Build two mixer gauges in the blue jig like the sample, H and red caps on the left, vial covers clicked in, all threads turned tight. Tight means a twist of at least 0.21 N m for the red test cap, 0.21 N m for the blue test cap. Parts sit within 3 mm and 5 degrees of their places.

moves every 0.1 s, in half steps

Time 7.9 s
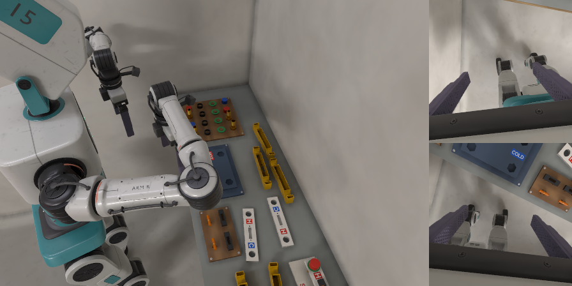C547 R463694417500600500549500413128e490636348 L414692458500600500549500413128e383643525

hold
B502500495
B509500483
B517500468
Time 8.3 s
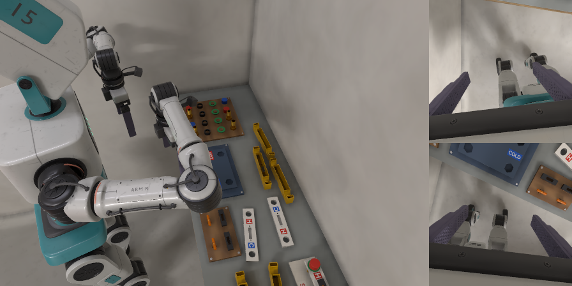C547 R466693415500600500546500411128e491636346 L418692458500600500546500411128e387643525

R504502499 B525499454
L504500499 B530498443
B534498436
B535498433
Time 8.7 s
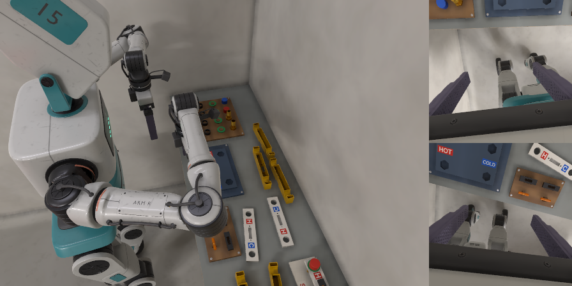C547 R481693403500600500529500404128e492636332 L442692454500600500530500404128e421643526

B534498434
B531498440
B526499450
B520499463
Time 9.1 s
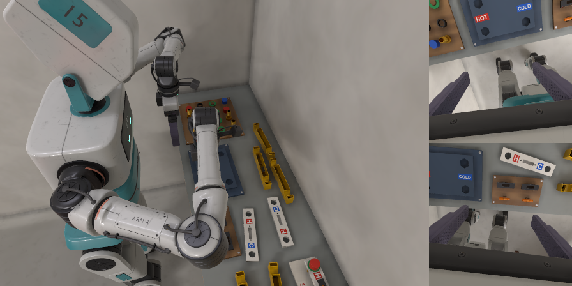C547 R493694390500600500512500401128e492636317 L463692447500600500512500401128e457643521

L498500502 B512499478
hold
R498498502
hold
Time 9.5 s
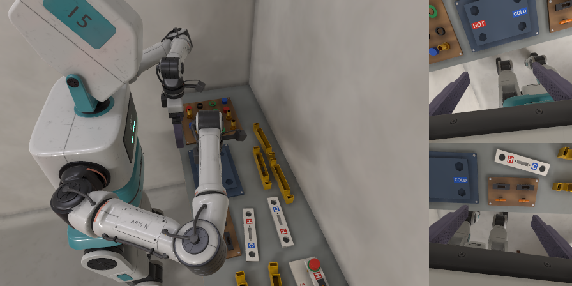C547 R494693388500600500510500400128e491636313 L466692446500600500510500401128e465643518

L500500502
hold
hold
hold
R506506491 L502510512500496500460e483492517
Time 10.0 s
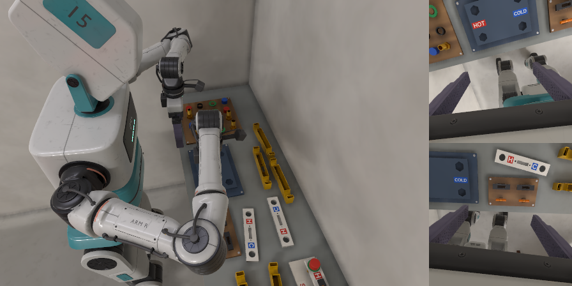C547 R494693388500600500510500400128e491636314 L466692446500600500510500401128e464643519

R516512478 L505526529500490500460e464496534
R527522460 L509546554500482500460e438514554
R540532444 L513566579500474500500
R553538426 L517578602500462500460
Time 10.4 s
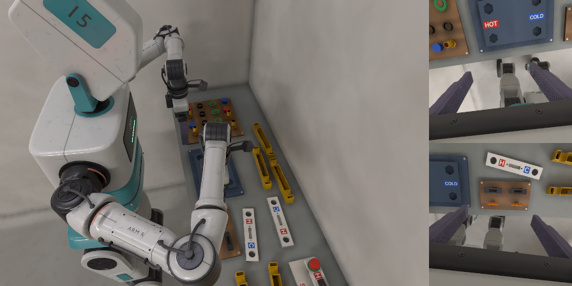C547 R501698380500600500510500400128e488639306 L468702457500600500524500403105e451646530

R557542416 L518584621500456500460
R551538423 L520586625502456498460
R541530438 L520584621502460498460
R529520458 L517574602502468500460
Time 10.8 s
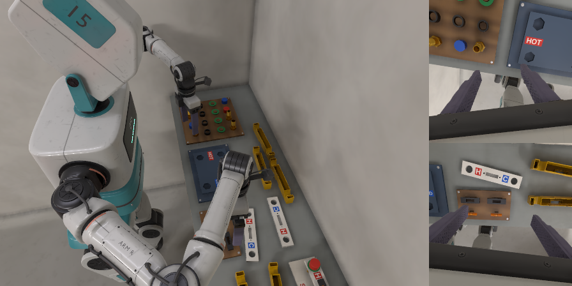C547 R512706363500600501510501400128e481644295 L472721484500600499554500416069e423651541

R518512477 L513562579502474498469
R508504489 L509542552500484498500
L507524530500490498500
R500500500 L504510513
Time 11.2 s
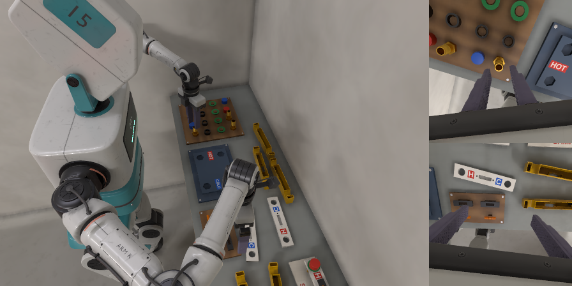C547 R514708360500600500510500400128e479645293 L474731497500600500565500424038e415650542

hold
hold
hold
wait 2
L502508502500492502500
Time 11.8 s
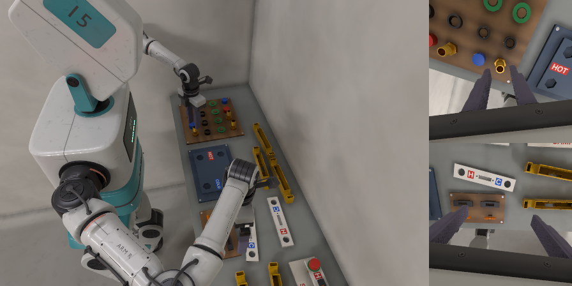C547 R514708360500600500510500400128e479645293 L474731497500600500565500424038e415650542

L504520503500484502500
L502534500500486500500
L500542500
L500536502
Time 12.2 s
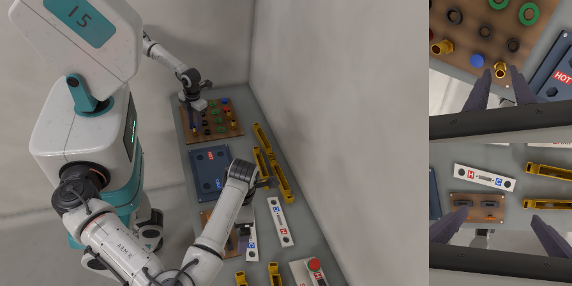C547 R514708360500600500510500400128e479645293 L474738498500600500572500430038e416652542

L500524500
L500514500
L500508500
L500504500
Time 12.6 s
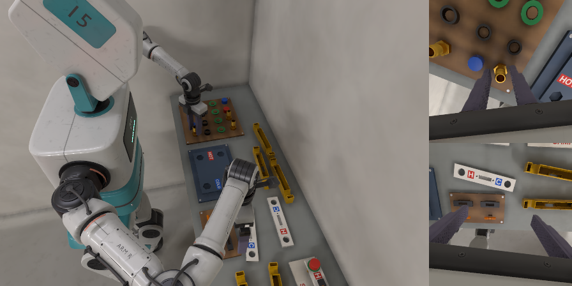C547 R514708360500600500510500400128e479645293 L474742498500600500572500430038e417653541

hold
L500500500500500500462
hold
hold
hold
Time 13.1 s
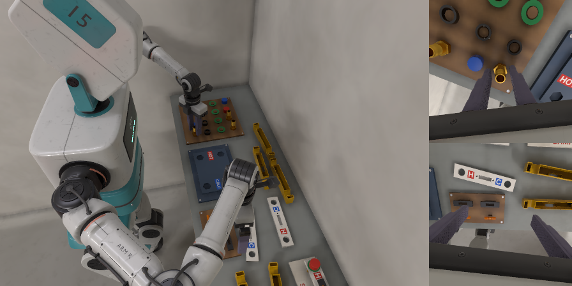C547 R514708360500600500510500400128e479645293 L474742498500600500572500430026e417653541

hold
hold
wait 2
L500488500
L503472496
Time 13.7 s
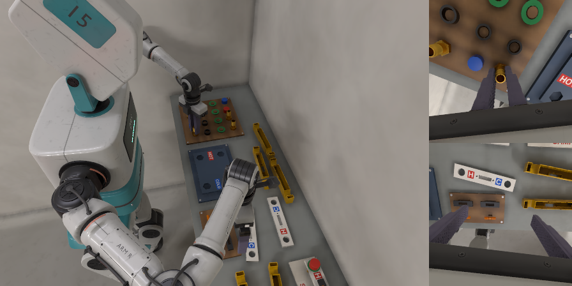C547 R514708360500600500510500400128e479645293 L474741498500600500572500430019e417653541

L509456483500498500500
L517448468500494500500
L529458446500492500500
L541474424500488500500
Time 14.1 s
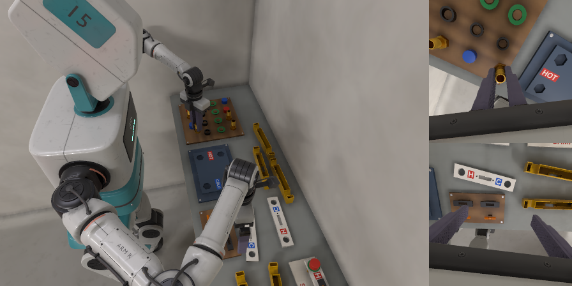C547 R514708360500600500510500400128e479645293 L477732493500600500574500433019e423653541

L550488405500484500500
L557496392500482500500e620526451
L559500388500480500500e620522437
L562500387498478498500e612520424
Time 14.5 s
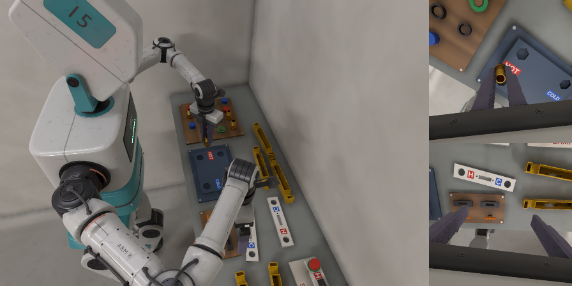C547 R514708360500600500510500400128e479645293 L491730468499600501583501444019e449659530

L560500384498478498500
L557500388498480498500
L556510394498484498500
L550522405498486500500
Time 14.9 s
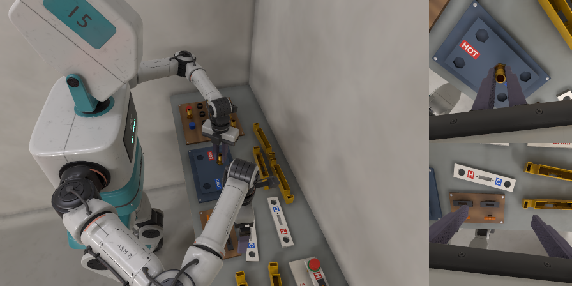C547 R514708360500600500510500400128e479645293 L504731443500600500590501457019e470664510

L539532423498490500500
L530538444498494498500
L518530466498496498500
L509518485
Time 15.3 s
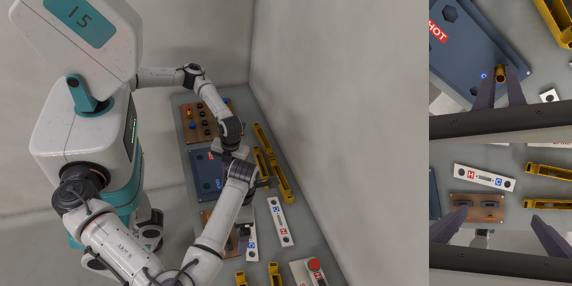C547 R514708360500600500510500400128e479645293 L510738430499600500593501463019e476668497

L503508494
hold
hold
hold
L500500502500498500500
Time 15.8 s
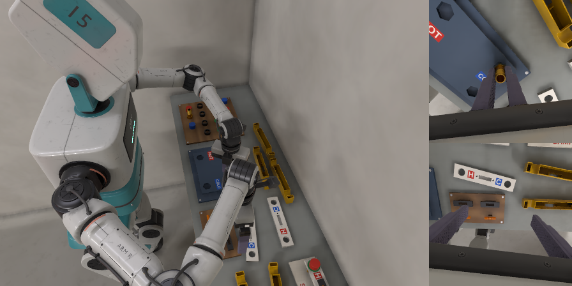C547 R514708360500600500510500400128e479645293 L511739429500600500593500463019e476668496

L500502502
L500506502
L500510502
L500512500
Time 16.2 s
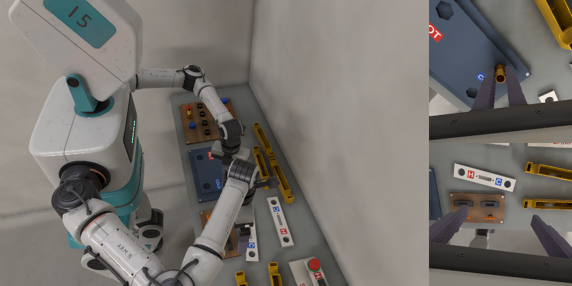C547 R514708360500600500510500400128e479645293 L511741430500600499593500464019e476669496

L500510500
L500506500502500500500
L500504500502500500515
hold
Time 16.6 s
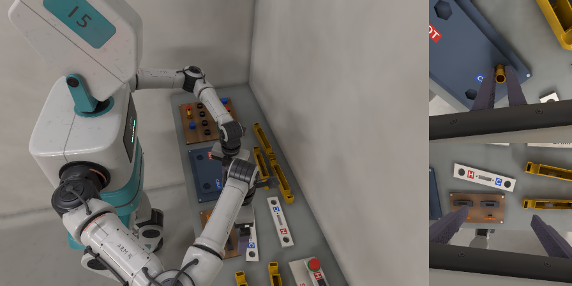C547 R514708360500600500510500400128e479645293 L511742430500600500593500464019e476670496

hold
hold
hold
hold
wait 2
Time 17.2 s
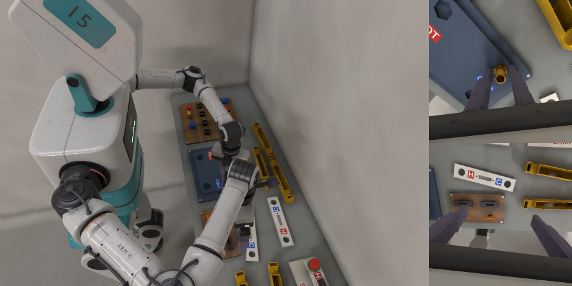C547 R514708360500600500510500400128e479645293 L511742430500600500593500464034e476670496

L500486500
L500470500500500500504
L501454506
L500448514
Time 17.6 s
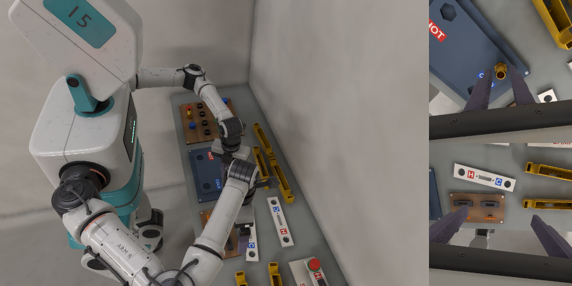C547 R514708360500600500510500400128e479645293 L511736430500600500593500464038e477667497

L502460535
L506480558
L510492587
L510496609
